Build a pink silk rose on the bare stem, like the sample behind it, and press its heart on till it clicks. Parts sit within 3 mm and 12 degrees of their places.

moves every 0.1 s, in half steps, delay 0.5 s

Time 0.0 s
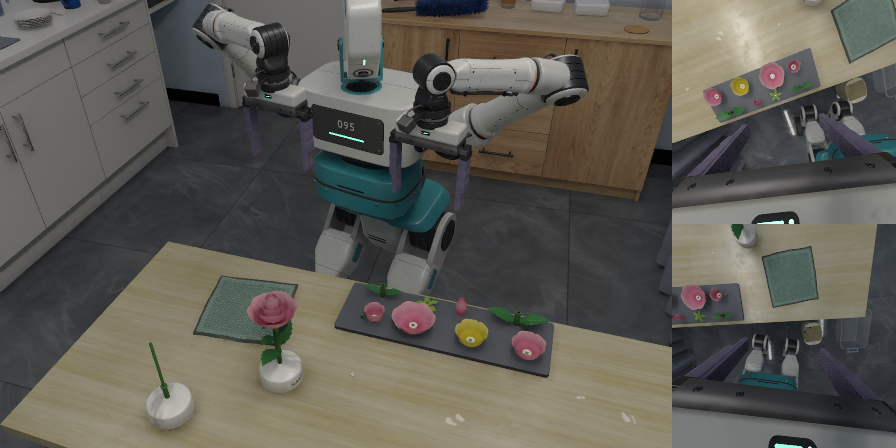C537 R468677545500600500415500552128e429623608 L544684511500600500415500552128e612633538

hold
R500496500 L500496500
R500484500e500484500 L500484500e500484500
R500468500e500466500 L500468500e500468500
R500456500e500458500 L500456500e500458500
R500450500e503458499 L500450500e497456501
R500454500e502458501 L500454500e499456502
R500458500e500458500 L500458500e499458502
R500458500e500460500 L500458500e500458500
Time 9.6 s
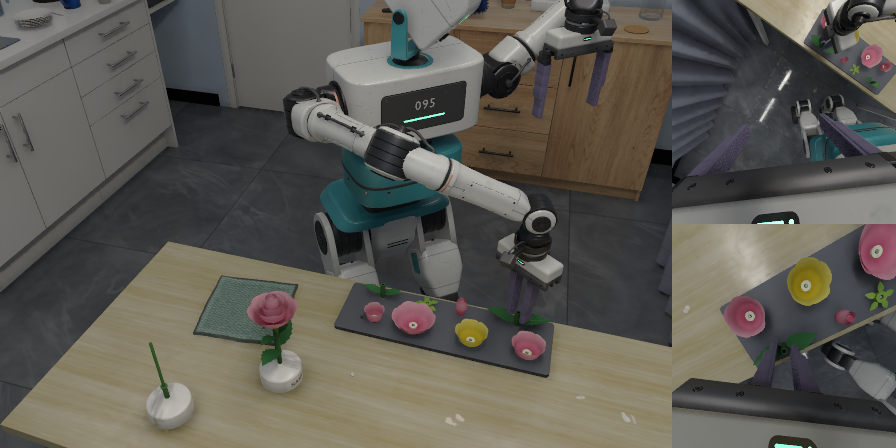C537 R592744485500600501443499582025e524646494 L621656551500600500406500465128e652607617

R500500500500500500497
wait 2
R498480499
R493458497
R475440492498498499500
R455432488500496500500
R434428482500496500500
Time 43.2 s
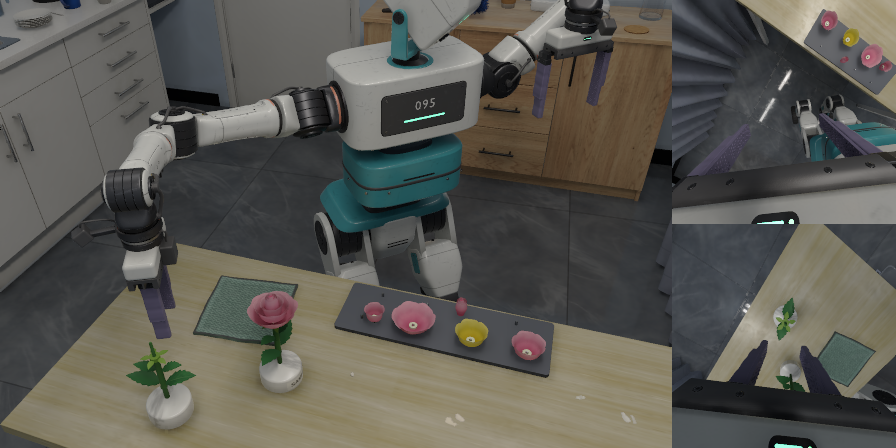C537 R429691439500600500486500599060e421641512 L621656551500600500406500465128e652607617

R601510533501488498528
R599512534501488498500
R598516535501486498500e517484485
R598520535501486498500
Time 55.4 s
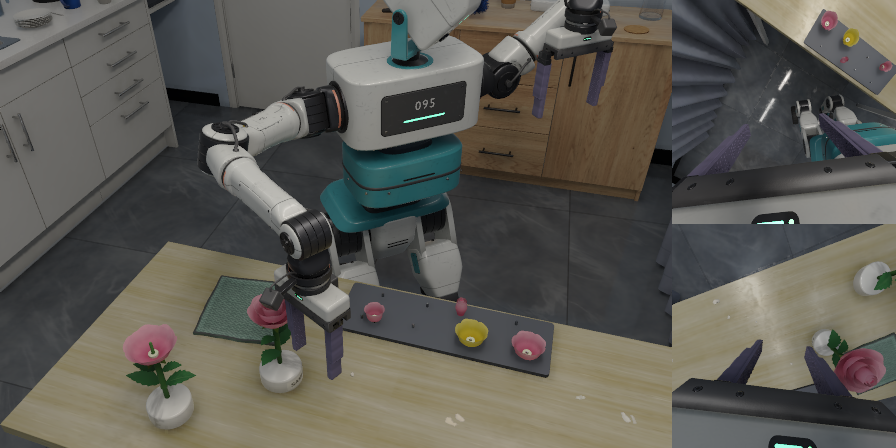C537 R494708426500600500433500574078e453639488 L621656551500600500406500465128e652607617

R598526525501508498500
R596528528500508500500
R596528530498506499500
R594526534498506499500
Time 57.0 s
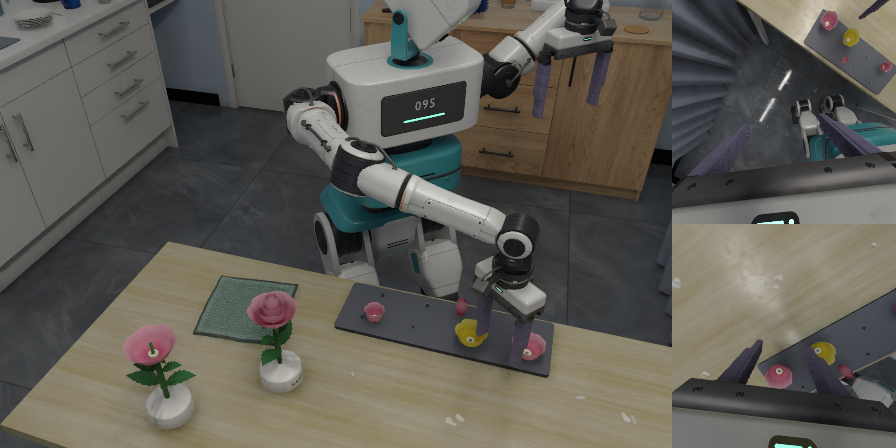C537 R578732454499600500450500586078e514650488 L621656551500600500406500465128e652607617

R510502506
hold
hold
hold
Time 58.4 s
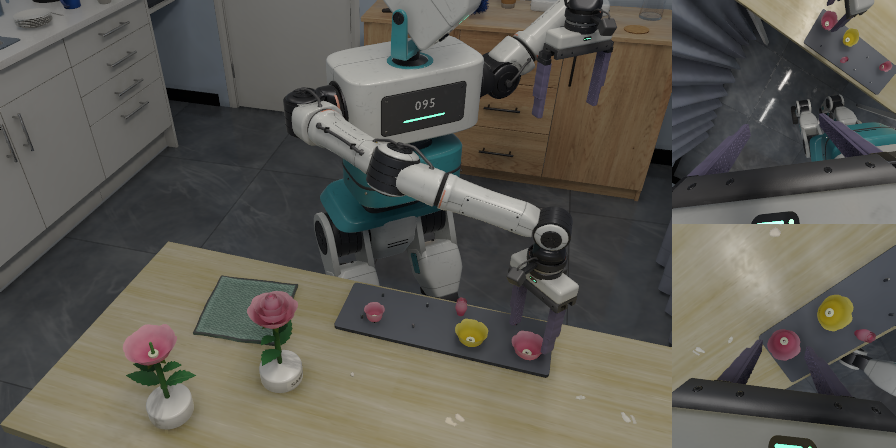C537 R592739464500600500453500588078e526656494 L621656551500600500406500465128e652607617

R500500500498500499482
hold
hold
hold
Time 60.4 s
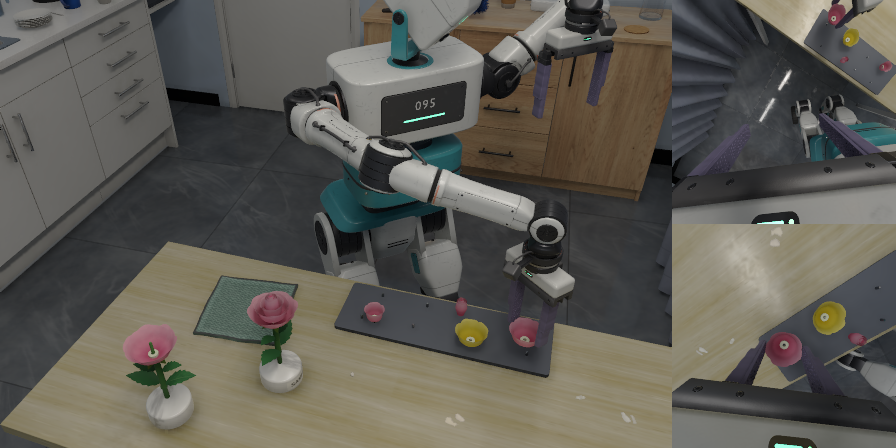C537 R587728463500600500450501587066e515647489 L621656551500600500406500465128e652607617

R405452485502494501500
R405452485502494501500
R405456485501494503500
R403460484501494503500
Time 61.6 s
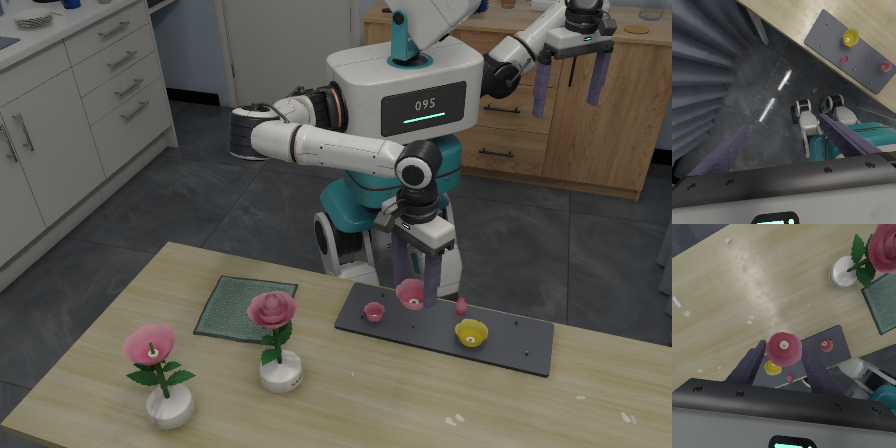C537 R527694454501600500438501579066e458629490 L621656551500600500406500465128e652607617

R396480484499494502500
R395482483499494502500
R396486484499494502500
R397488482501494503500
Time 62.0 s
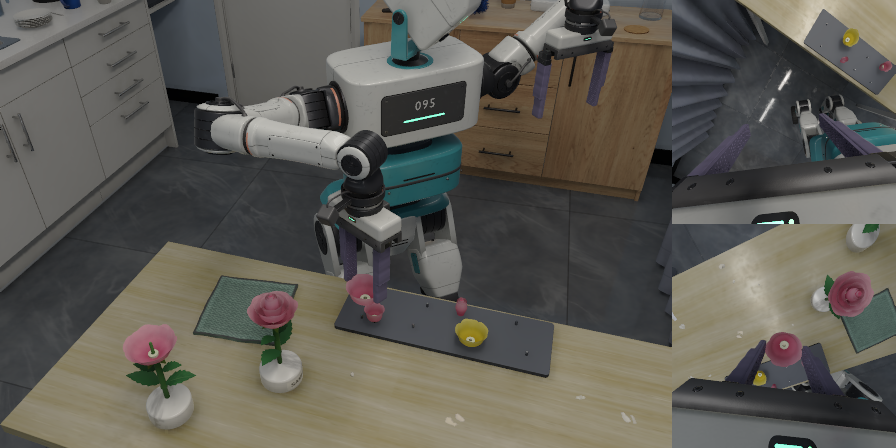C537 R504688450500600500435500576066e443630496 L621656551500600500406500465128e652607617

R395492481501494503500
R395496483499494502500
R394500485499494502500e472512525
R395504483500494500500e479508520
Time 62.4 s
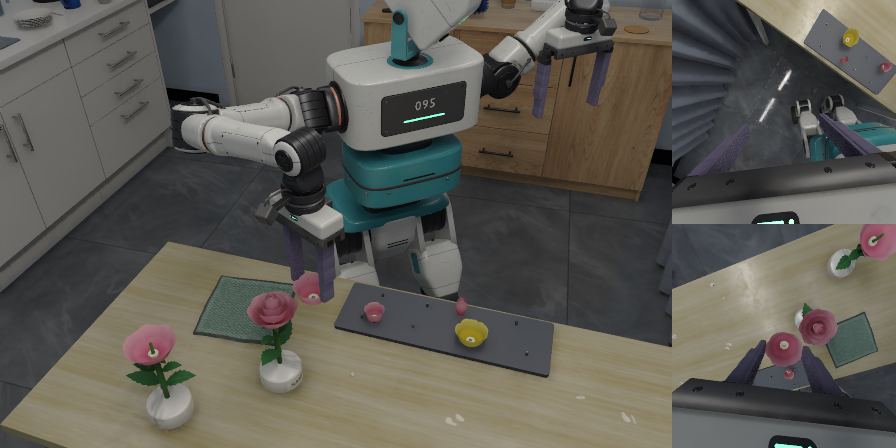C537 R481683447501600500431500572066e432634503 L621656551500600500406500465128e652607617

R395508481499494502500e486508514
R396514484499494502500
R398520485499494502500
R403524484499494502500
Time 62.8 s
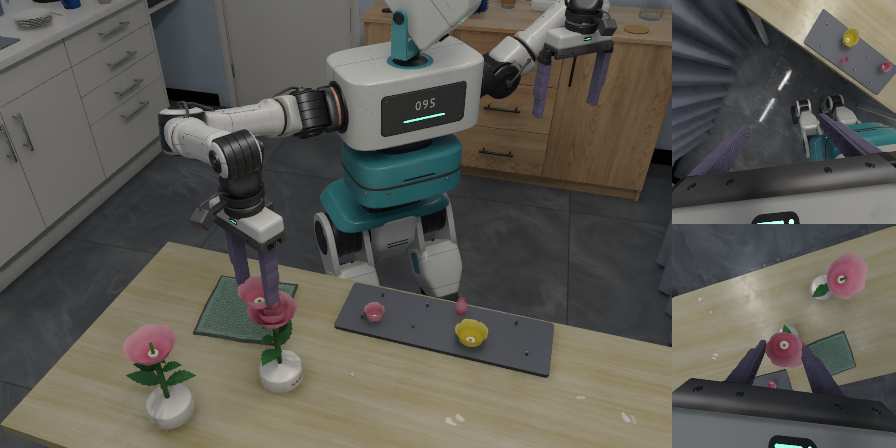C537 R455682443500600500427500569066e426638508 L621656551500600500406500465128e652607617

R420524485499496502500
R440522489499496502500
R460518492
R474512494499498502500
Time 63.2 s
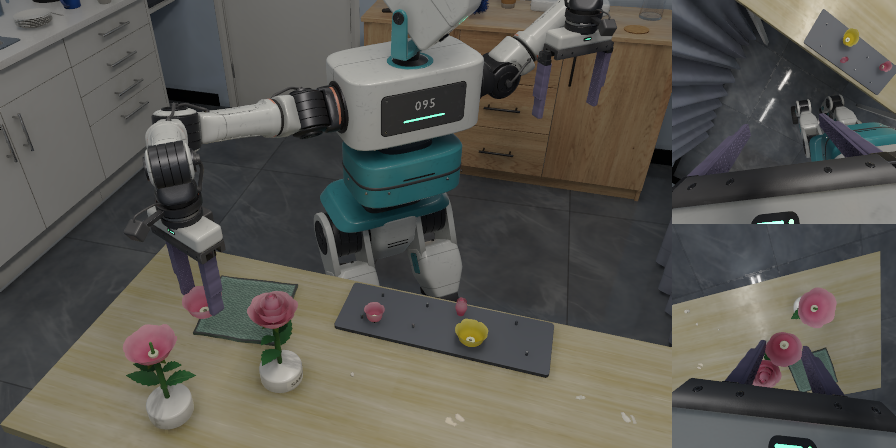C537 R435684440501600501425500566066e423640510 L621656551500600500406500465128e652607617

R481510494
R484508496
R490506498
hold
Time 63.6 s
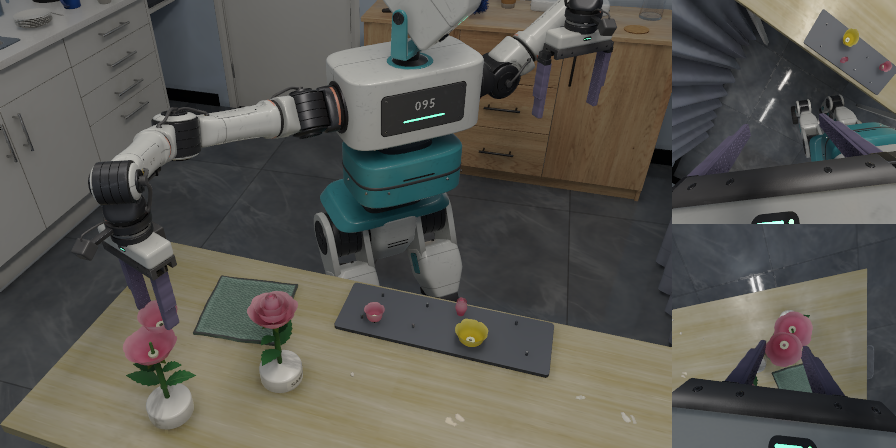C537 R419689437501600501422500563066e424641509 L621656551500600500406500465128e652607617

hold
hold
hold
hold
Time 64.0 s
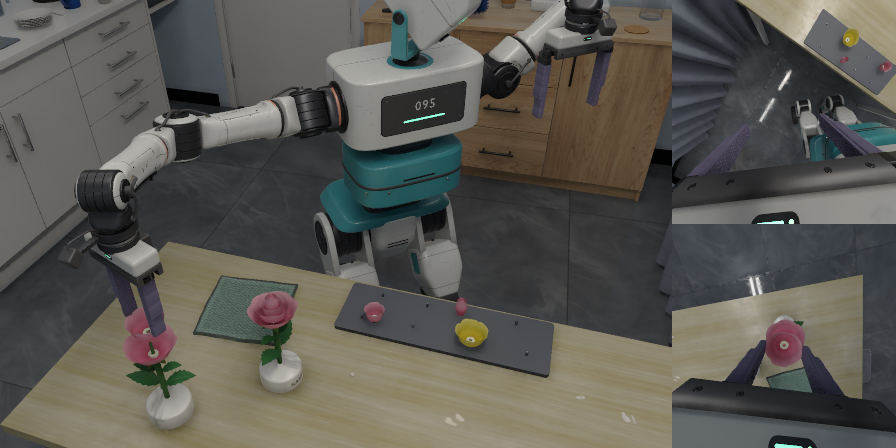C537 R414691436500600500422500563066e424641508 L621656551500600500406500465128e652607617

hold
R502512501
R501526503
R499528502
R499522502
R500524500
R500528500
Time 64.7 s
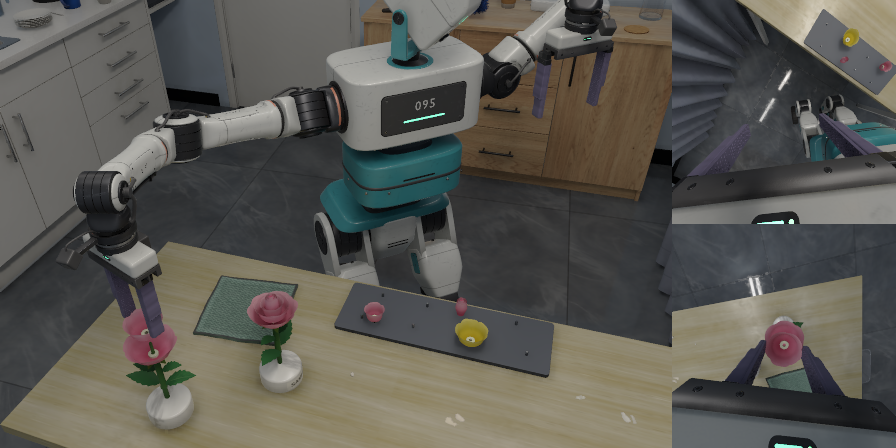C537 R414692436500600500422500563066e424642509 L621656551500600500406500465128e652607617

R500526500
R500522500
R500512500
hold
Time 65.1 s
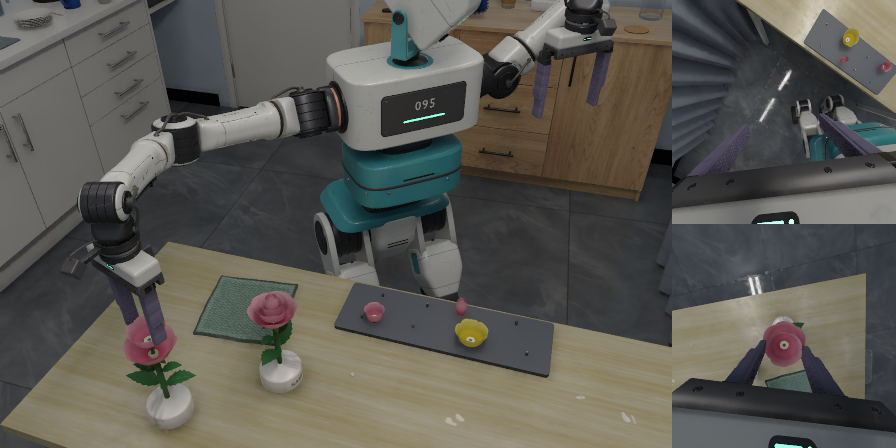C537 R415697437500600500422500563066e422644510 L621656551500600500406500465128e652607617

hold
hold
R500500500500500500510
R500500500500500500507
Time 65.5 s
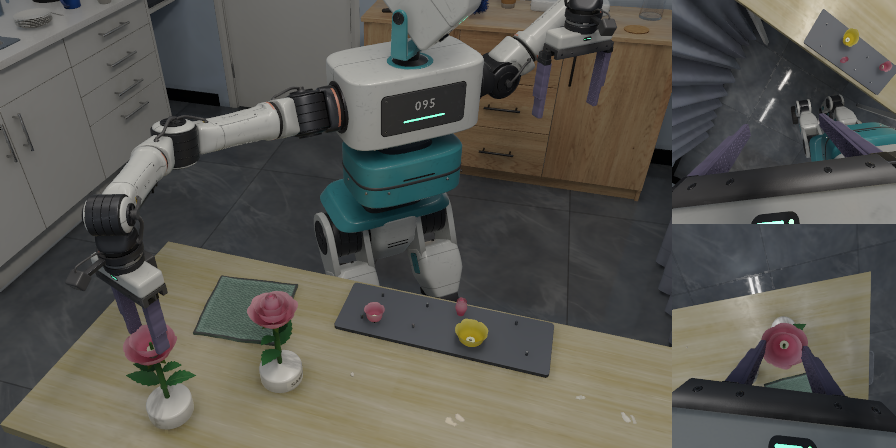C537 R415703437500600500422500563066e421646510 L621656551500600500406500465128e652607617

hold
hold
hold
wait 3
R504474500
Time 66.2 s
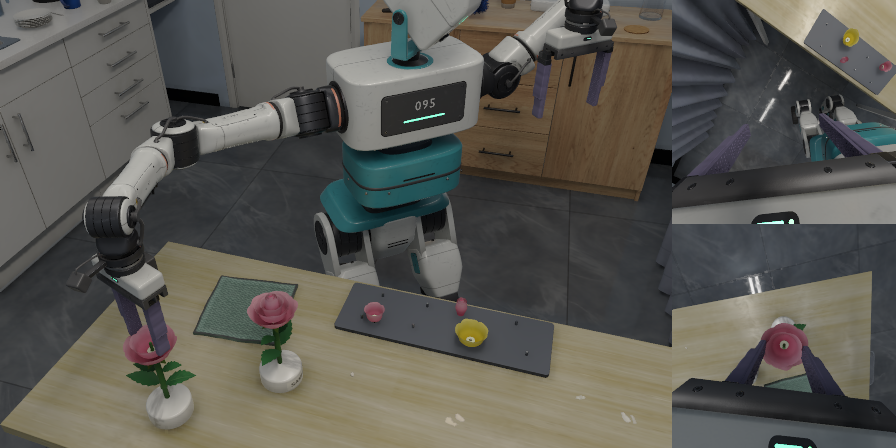C537 R414703437500600500422500563074e421646510 L621656551500600500406500465128e652607617

R514448503
R543440511
R570446520500498500500e494486510
R586458526e492488514
R593472531500500500483e492492514
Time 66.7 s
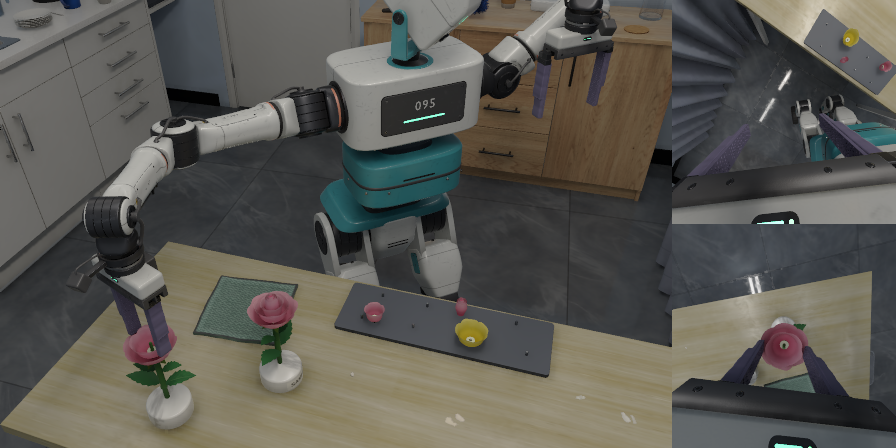C537 R415701437500600500422500563073e422645510 L621656551500600500406500465128e652607617

R596484535
R599492538
R598500540
R597506542
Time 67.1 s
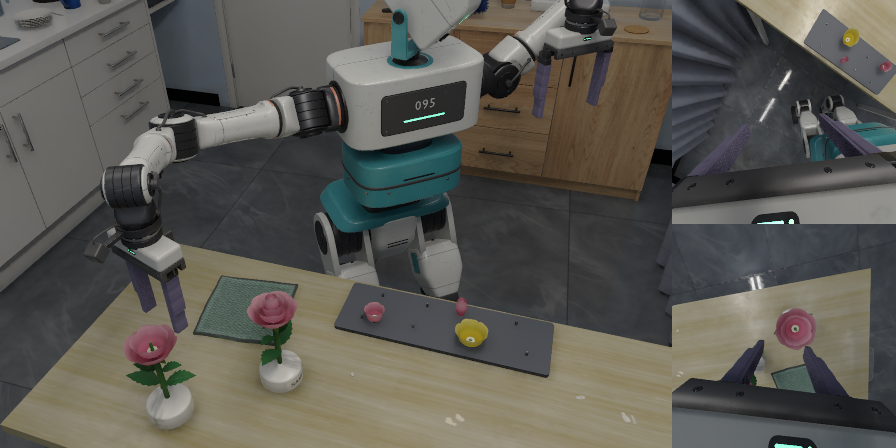C537 R428689440500600500421500562073e421642512 L621656551500600500406500465128e652606617

R595510543
R594514545502498496500
R593520547
R593524548e511488489
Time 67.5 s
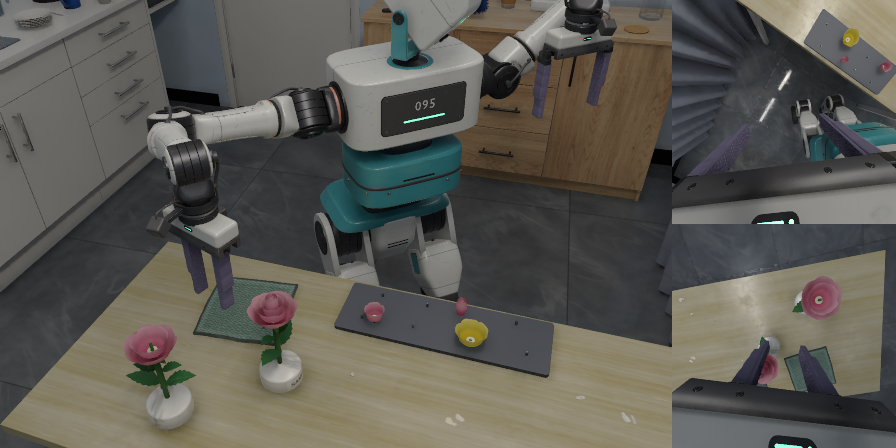C537 R449687448499600499422499562056e420642514 L621656551500600500406500465128e652607617

R589532551
R585536552
R582542553
R580546554
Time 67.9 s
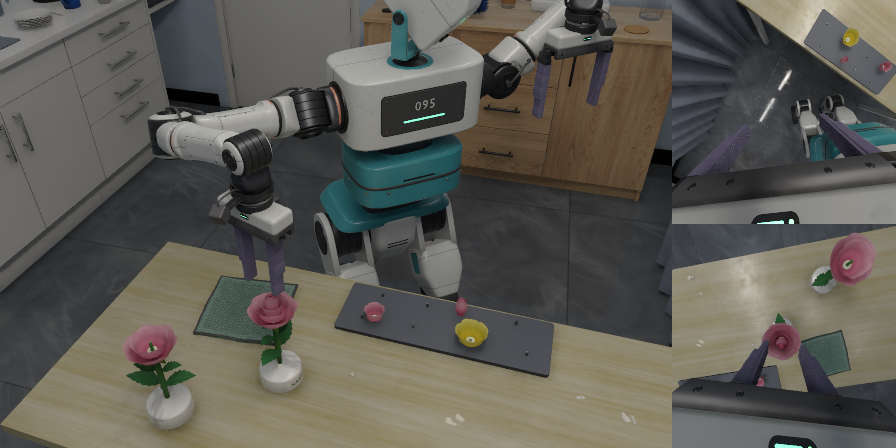C537 R470690458499600499421500561056e421642512 L621656551500600500406500465128e652607617

R573552554e528492475
R570558552e530490473
R566566551
R558572547
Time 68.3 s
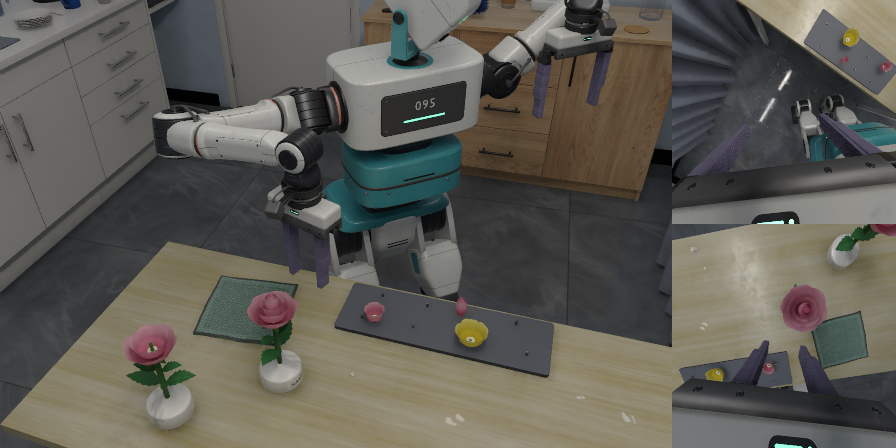C537 R489697469499600499421500561056e425640508 L621656551500600500406500465128e652607617

R552578543501498498500
R545580538
R535570530
R524556521e525512480
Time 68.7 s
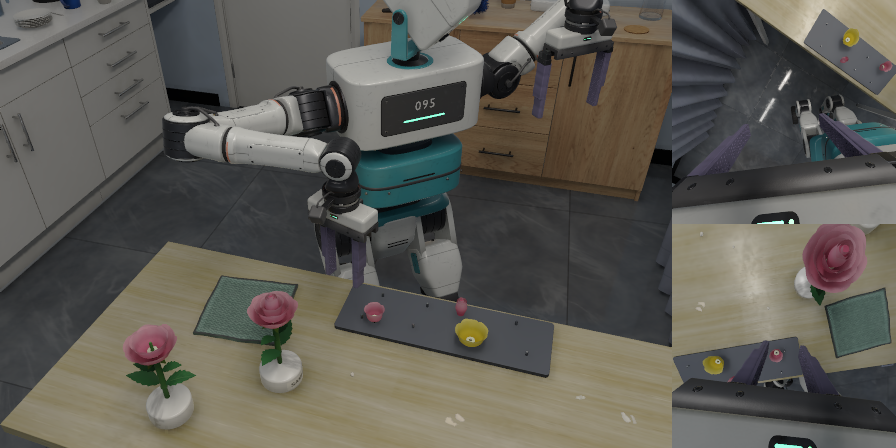C537 R504710481499600500421500562056e432638501 L621656551500600500406500465128e652607617

R513540512
R508526507
R505520504
R505518504
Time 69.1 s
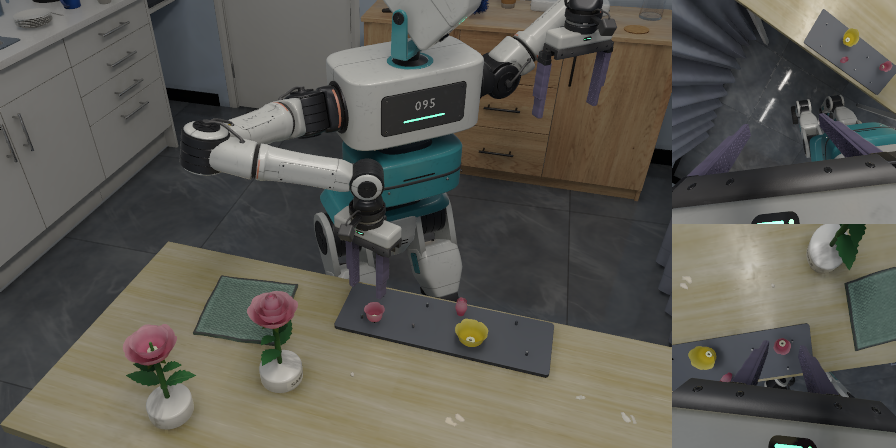C537 R514727489499600500421500561056e441641494 L621656551500600500406500465128e652607617

R504510502
hold
R500500500
hold
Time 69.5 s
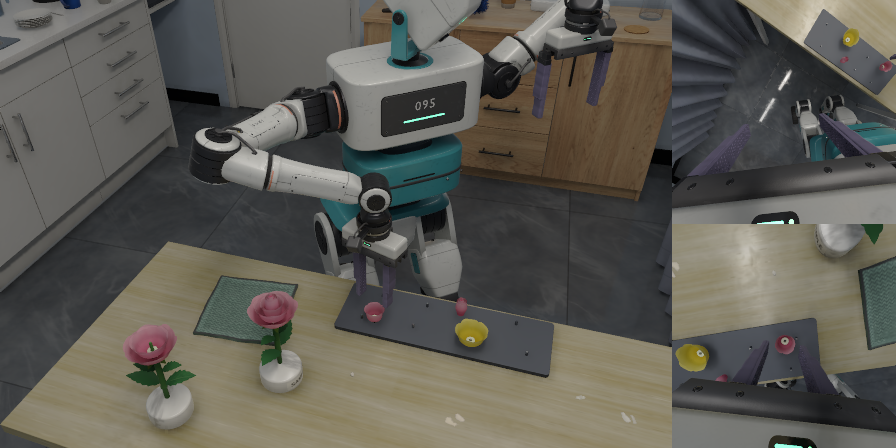C537 R516734491500600500421500561056e444643491 L621656551500600500406500465128e652607617

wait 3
R497518503
R496534505
R496538505
R499530502
R500516500
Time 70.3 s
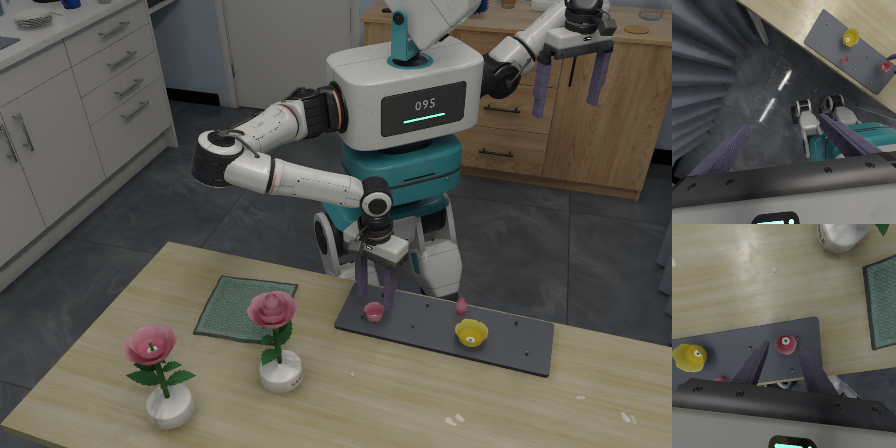C537 R517735491500600500421500561056e445644491 L621656551500600500406500465128e652607617

hold
hold
R500500500502500501483
hold
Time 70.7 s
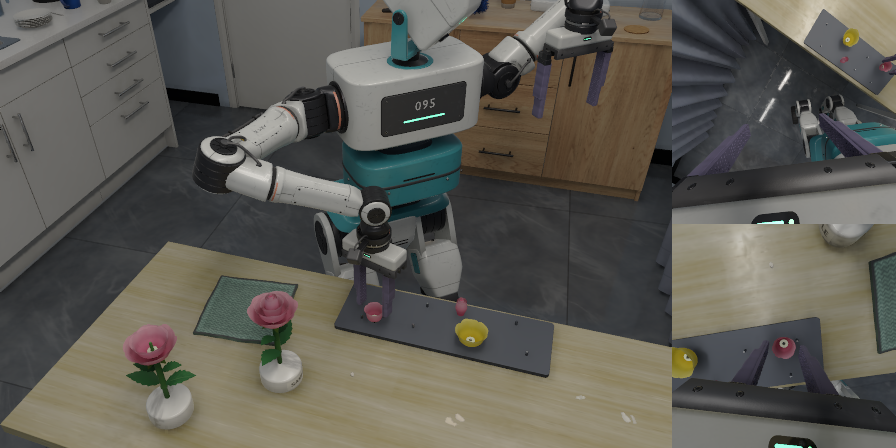C537 R516742492500600500421500561056e446647490 L621656551500600500406500465128e652607617

hold
hold
hold
hold
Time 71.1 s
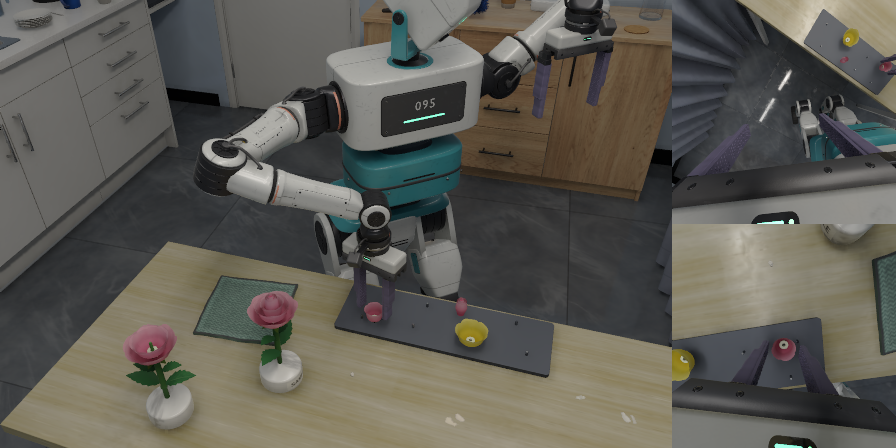C537 R516743492500600500421500561056e446648490 L621656551500600500406500465128e652607617

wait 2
R500480500498500499500
R499458497
R495436496e486466514
R490420492
R483408484499498502500
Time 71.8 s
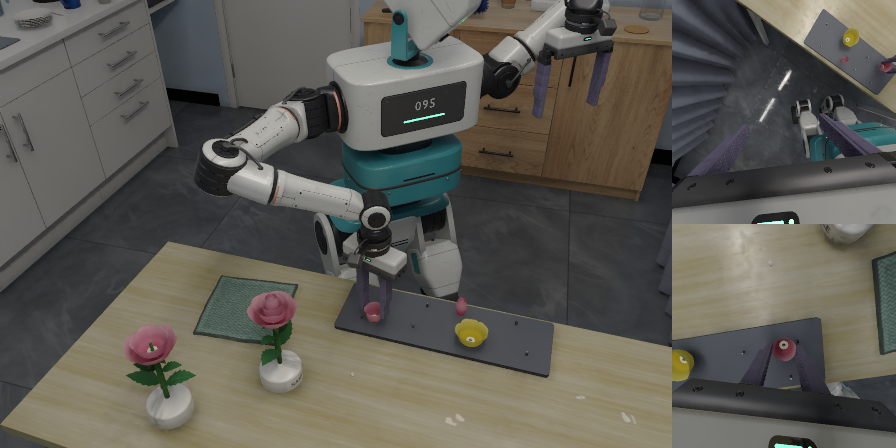C537 R516743492500600501421499561042e446648490 L621656551500600500406500465128e652607617

R475404477
R467406469
R459412464
R450418458
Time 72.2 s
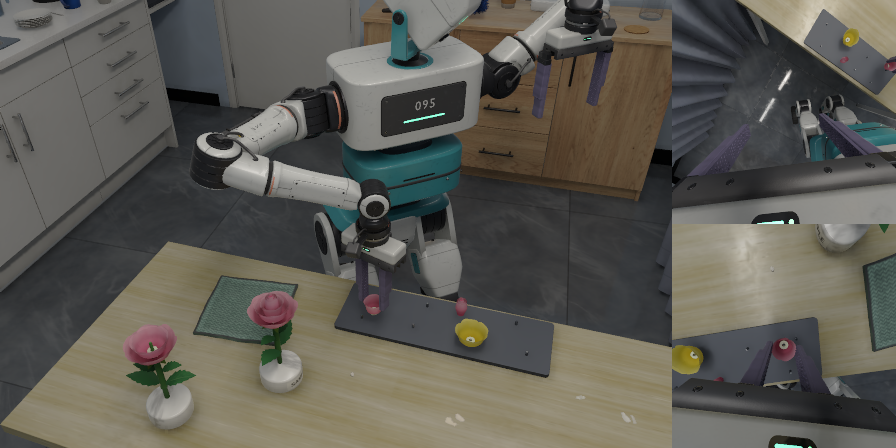C537 R515732491500600500421501561042e442641493 L621656551500600500406500465128e652606617

R445424454500498500500e468492532
R440430452e473492530
R434436449
R429444447
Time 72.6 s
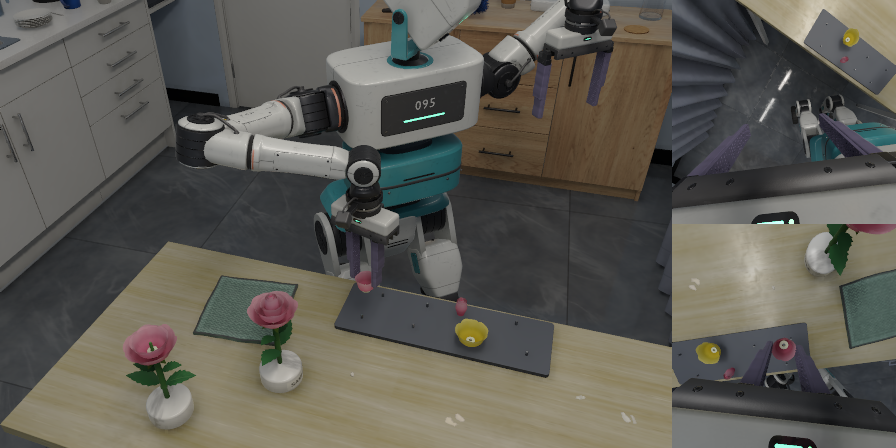C537 R508709485500600499420501560042e434637500 L621656551500600500406500465128e652606617

R425450446499498502500
R419456445
R417464445
R413472448
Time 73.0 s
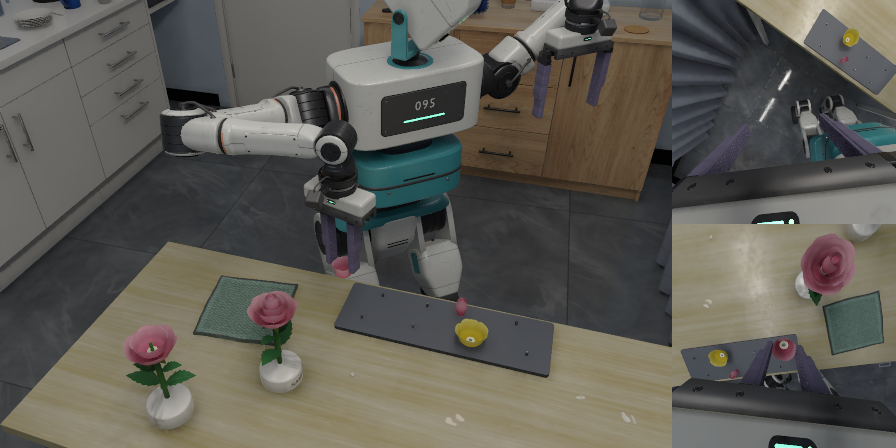C537 R496695476501600500419501559042e427637507 L621656551500600500406500465128e652607617

R411480449e491500511
R406486449498498504500
R406492451
R405502453
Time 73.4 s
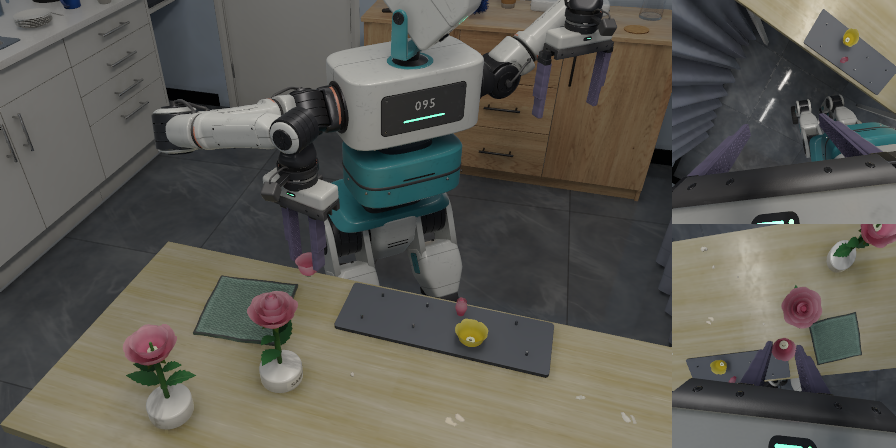C537 R479684464501600500419501559042e423639511 L621656551500600500406500465128e652607617

R404508455499500502500
R403516458
R402522460
R405528463498498504500
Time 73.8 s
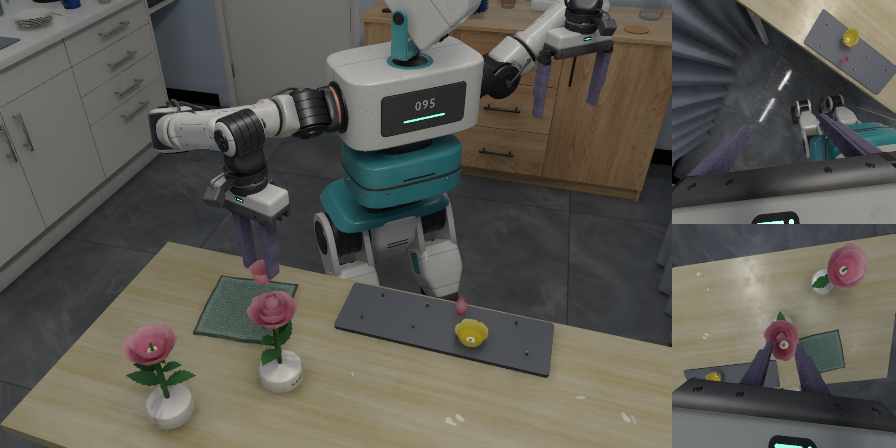C537 R459679453501600500418501558042e421640513 L621656551500600500406500465128e652607617

R410532468e505500493
R426528474e506496496
R447522483
R466516488
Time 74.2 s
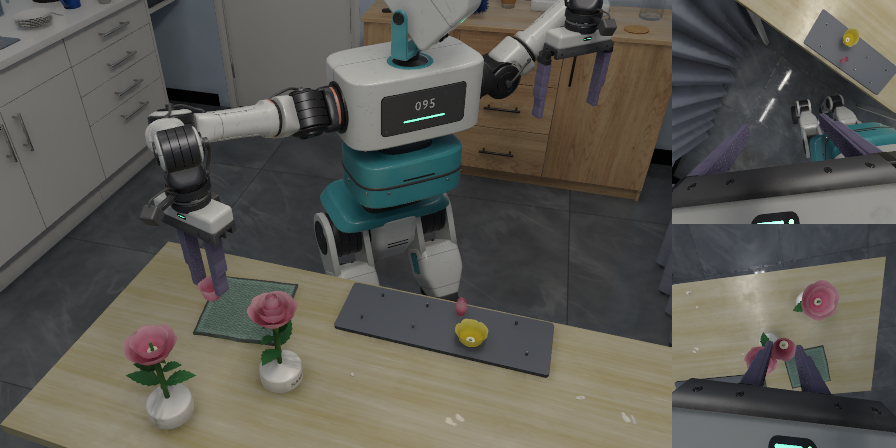C537 R438682444501600500418501557042e421641512 L621656551500600500406500465128e652607617

R476512490
R480510492
R483508495
R490506498
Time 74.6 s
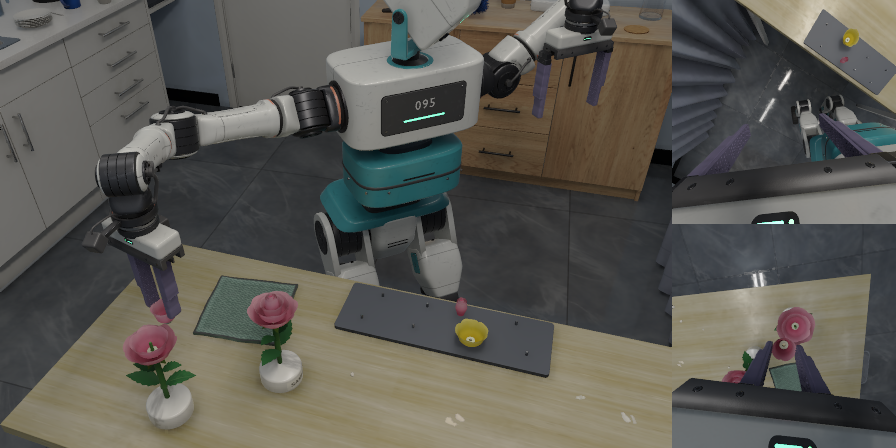C537 R421687439501600500418501557042e423641510 L621656551500600500406500465128e652607617

hold
hold
hold
hold
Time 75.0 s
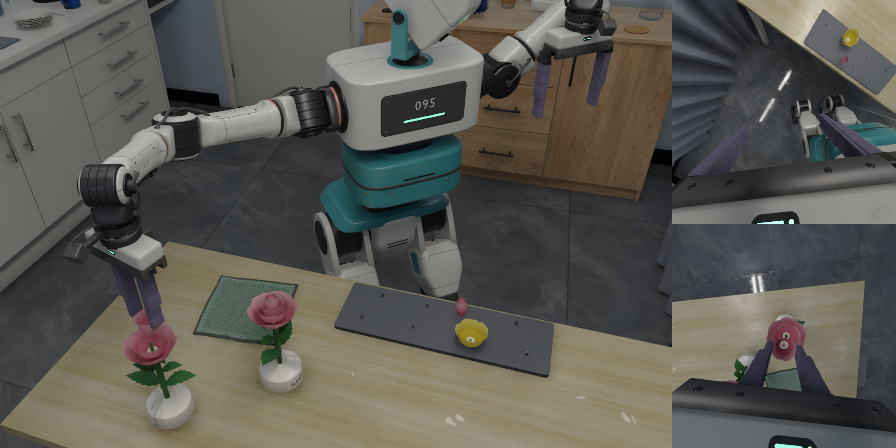C537 R415690437500600500418500557042e423641509 L621656551500600500406500465128e652607617

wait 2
R501518498
R501536498501498498500
R498536499
R500528500
R502526501
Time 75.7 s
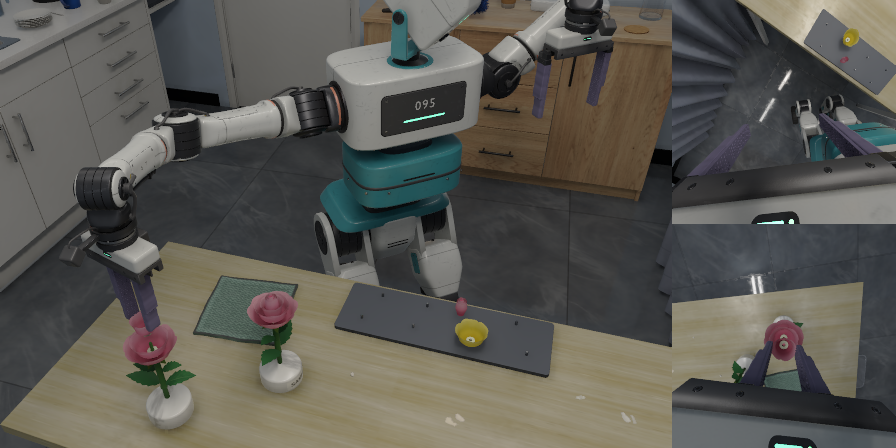C537 R414691437500600500418500557042e423641509 L621656551500600500406500465128e652607617

R500524500
R498516499
hold
hold
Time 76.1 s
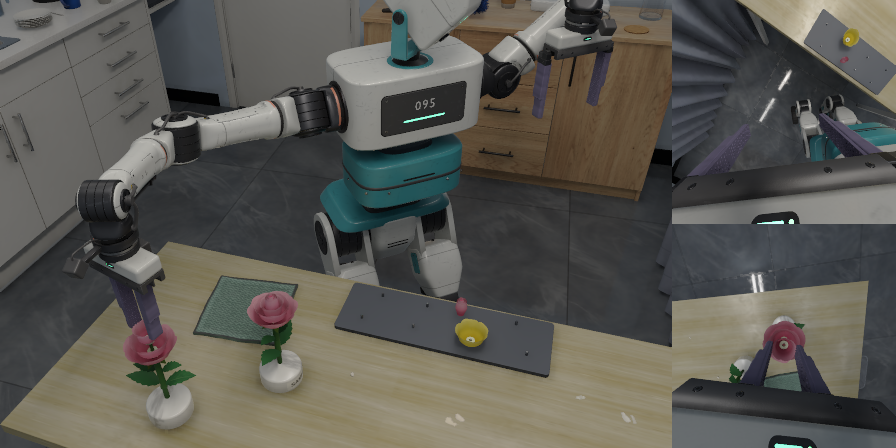C537 R414697436501600500417500556042e422644510 L621656551500600500406500465128e652607617

hold
hold
R500500500500500500510
hold
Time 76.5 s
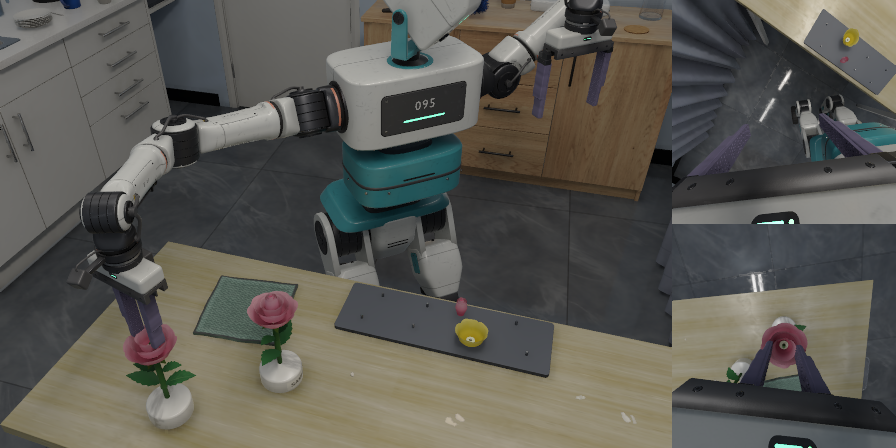C537 R414701436500600500417500556042e422645510 L621656551500600500406500465128e652607617

hold
hold
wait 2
R508472501
R520448504
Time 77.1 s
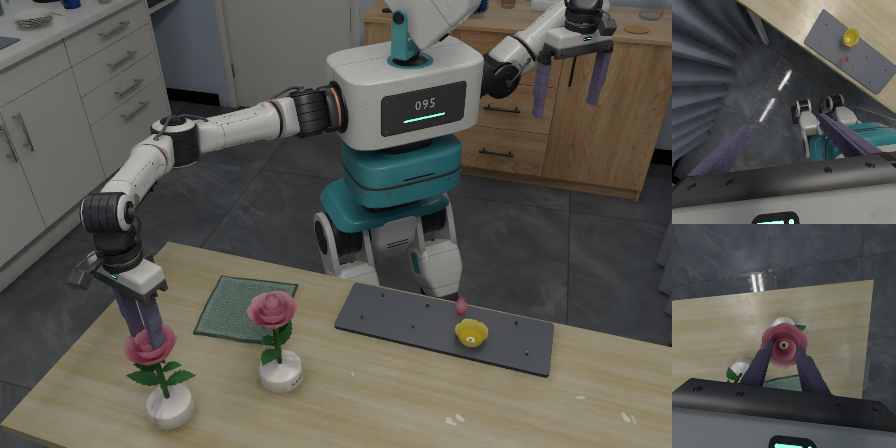C537 R414701436500600500417500556052e422645510 L621656551500600500406500465128e652607617

R550442510
R578452516
R595464521500502500500
R601476524500502500486e497492507
R603486527e501490503
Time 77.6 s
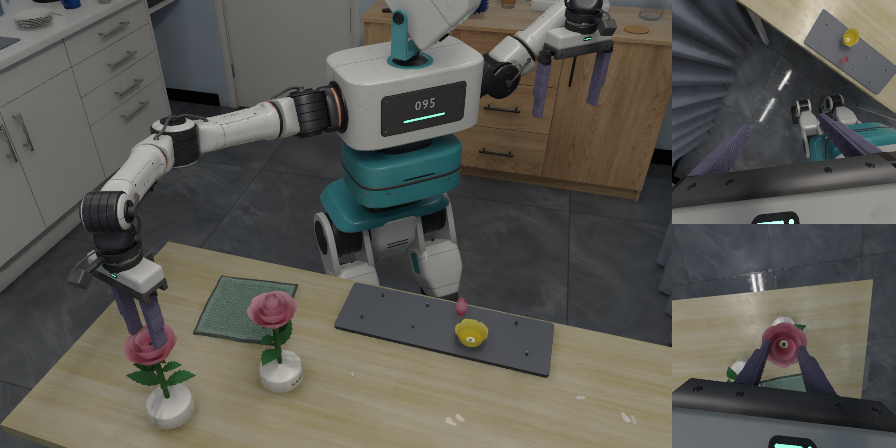C537 R416697437501600500417501556052e422643510 L621656551500600500406500465128e652607617

R605492528e506490496
R605498528501502498500
R606502530
R606506532
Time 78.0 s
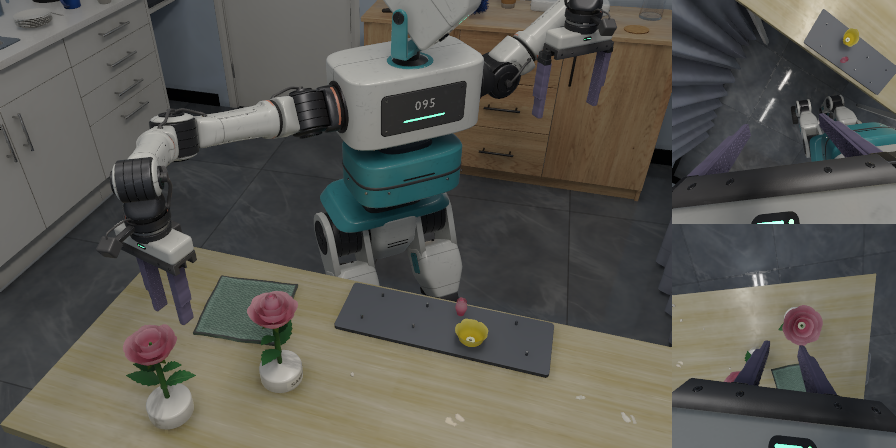C537 R433688440500600499418500557052e421642512 L621656551500600500406500465128e652606617

R603510533
R603514533
R602516535501502498500e526482478
R602518537e531478476
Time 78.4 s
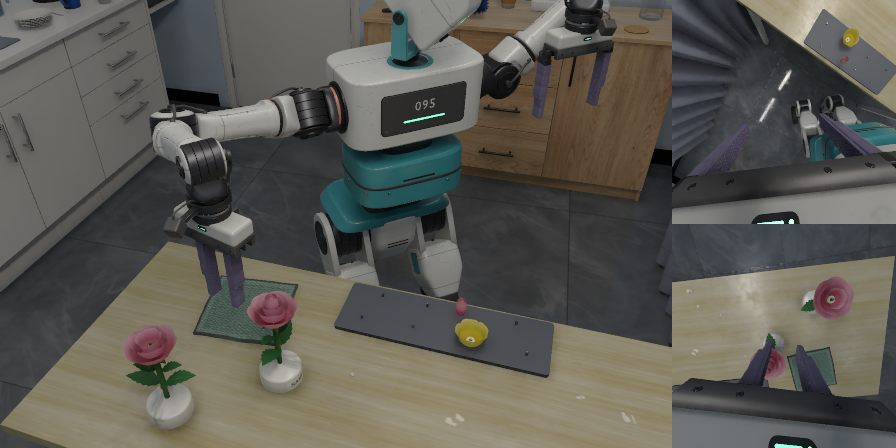C537 R456686446499600499418500557038e423640510 L621656551500600500406500465128e652607617

R601522539e537482472
R598526540e540486471
R596528539e544486471
R596530539501502498500e547488469
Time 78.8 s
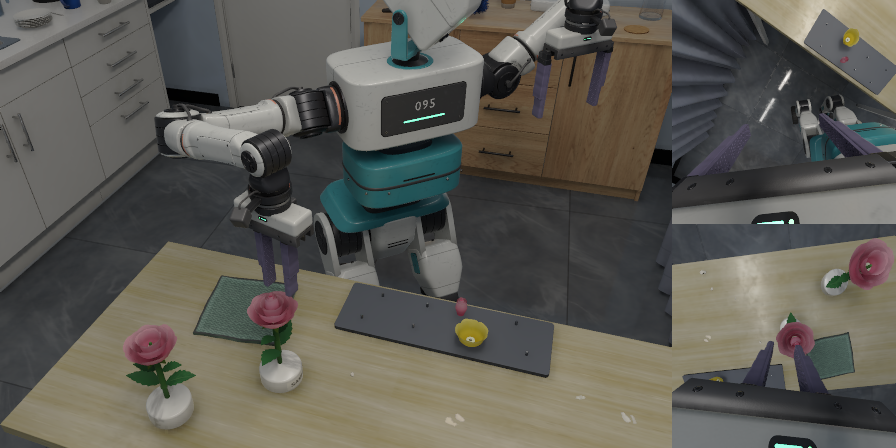C537 R478688454499600499418500558038e428637506 L621656551500600500406500465128e652607617

R594534540e554488468
R593536542e558490469
R590540543e562494469
R589544542e566498471
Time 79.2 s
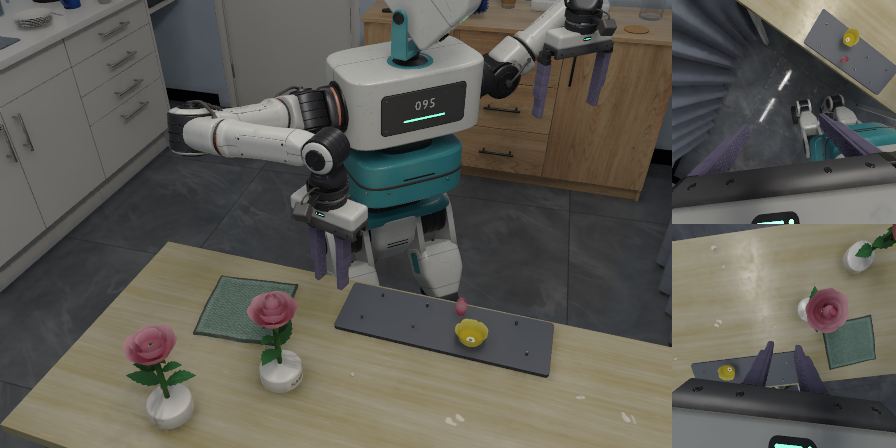C537 R500693462499600499419500558038e437633499 L621656551500600500406500465128e652607617

R586548544501502498500e571500473
R583552545
R581554544
R578558542499500497500
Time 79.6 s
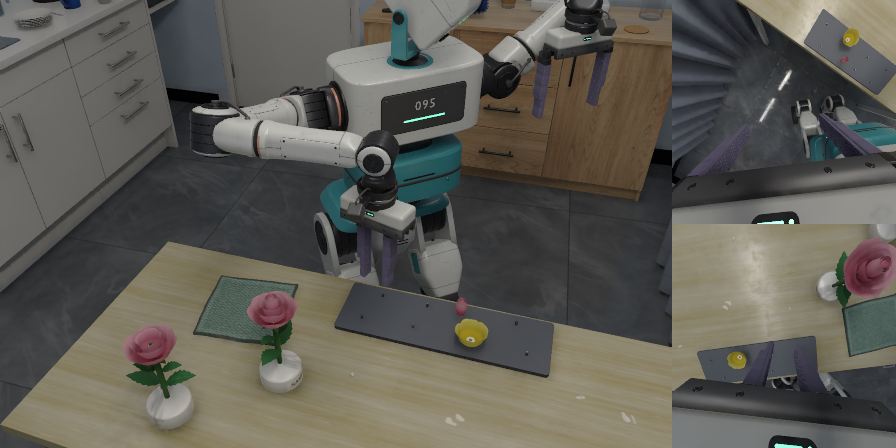C537 R521701471499600500419500559038e451631492 L621656551500600500406500465128e652607617

R576562542
R568562539
R561560536501502498500e573522495
R545548527
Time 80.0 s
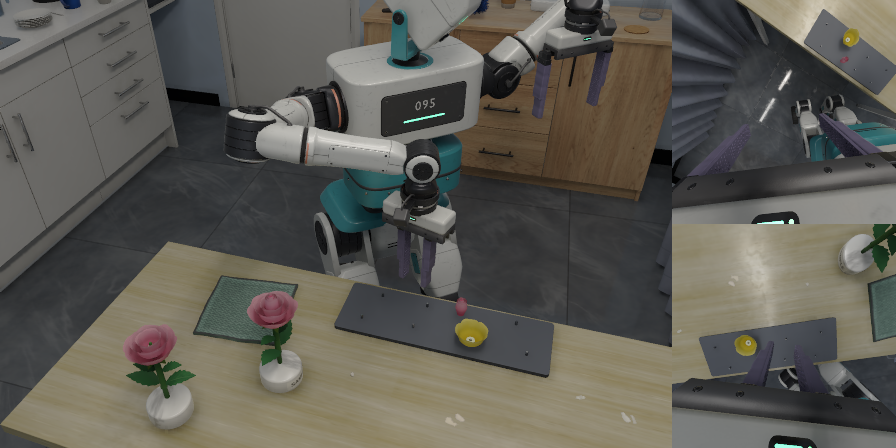C537 R540712481499600500420499560038e469632486 L621656551500600500406500465128e652607617

R530532517
R518522509
R511518509
R512516507
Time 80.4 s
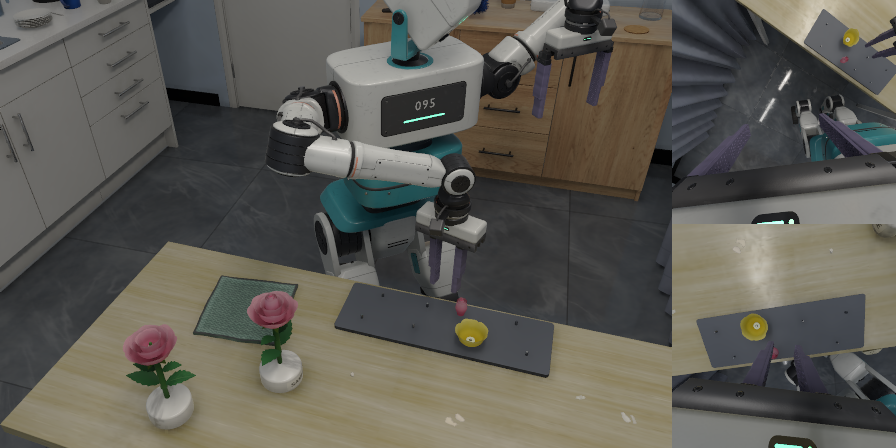C537 R556726490500600500420500560038e486637483 L621656551500600500406500465128e652606617

R512514507
R507508505
hold
R500500500
